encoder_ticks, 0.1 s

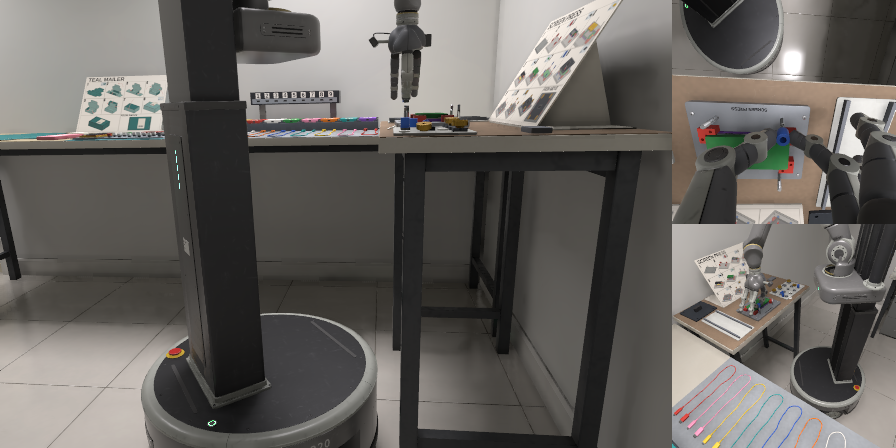R joints 23 26 25 129 -27 32 -44, 475 3 935, 2 3 -100, 61 79 4, 13, tips 0 -21 175, 30 95 176, 0 16 177, -30 108 170. Torso joints 816. Base. Camera -380 -998 909, 51 82 -26, 85 -53 -2
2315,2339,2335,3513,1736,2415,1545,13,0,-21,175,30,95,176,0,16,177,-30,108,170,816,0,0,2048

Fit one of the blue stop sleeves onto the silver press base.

2312,2337,2331,3520,1736,2401,1554,0,0,-14,173,30,95,176,0,6,173,-30,109,170,816,0,0,2048
